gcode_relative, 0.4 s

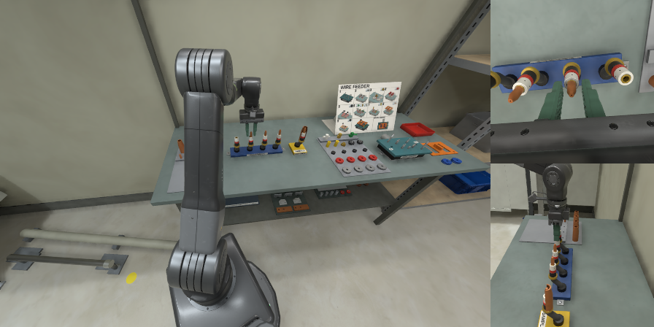R 494 -407 145, 0 0 -100, 40 92 0, 25. Base. Camera -97 -42 620, 62 -35 -70, -49 -87 0

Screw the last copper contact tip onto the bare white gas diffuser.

G91 G1 X4.1 Y9.7 Z31.0 A0.1 B0.2 C8.4 S21.6
